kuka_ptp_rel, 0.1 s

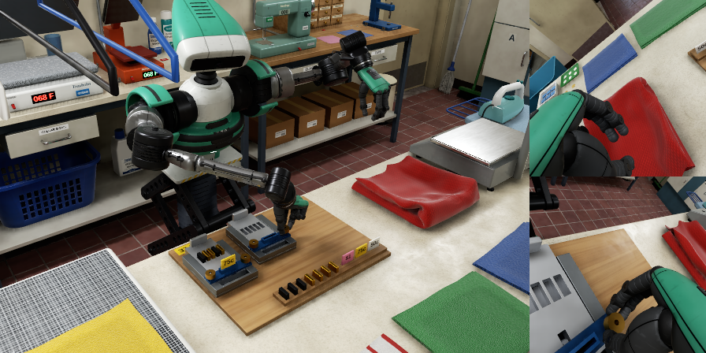R joints 111 32 -108 69 141 -79 -85, 539 -107 63, -2 -2 -100, -40 92 -1, 16, tips 14 31 124, 24 61 125, 6 63 125, -10 43 56, -22 42 51. L joints 107 73 -62 113 82 -93 37, 481 303 264, 1 0 -100, -100 0 -1, 24, tips 15 -28 124, 24 -66 125, 7 -66 125, -10 -40 66, -22 -39 60. Torso joints 215. Base. Camera 1347 -924 870, -64 59 -49, 67 74 2

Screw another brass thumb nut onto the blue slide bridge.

R: PTP_REL {A1 4.10, A2 2.92, A3 -4.11, A4 6.41, A5 -1.90, A6 8.80, A7 11.62}
R: GRIP(1.1)
L: PTP_REL {A1 0.33, A2 -0.22, A3 0.19, A4 -0.22, A5 0.09, A6 -0.37, A7 -0.06}
SET_torso({t1 -2.1})
